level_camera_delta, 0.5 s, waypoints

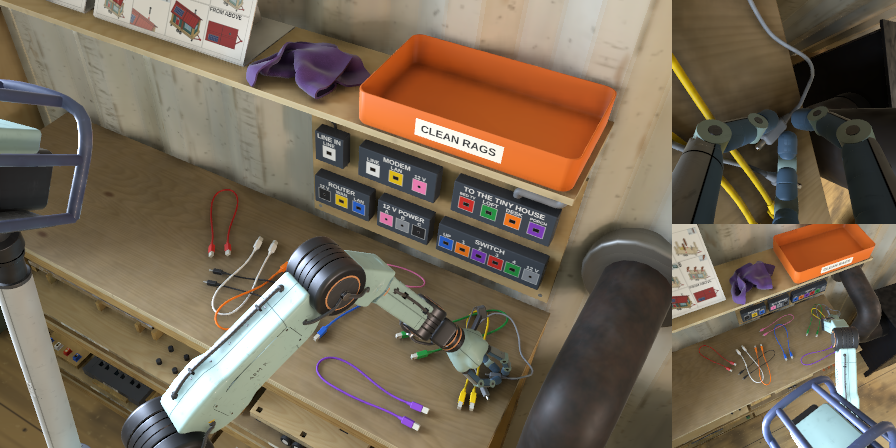R 351 1277 841, 71 71 -6, 22 -30 -93, 14, tips 0 -15 147, 14 8 147, -10 10 147. Base. Camera 1298, 0 70 72, 100 0 0

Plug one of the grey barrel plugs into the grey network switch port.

R500505500500500500486t500514493i484490491m514488491 B500500500
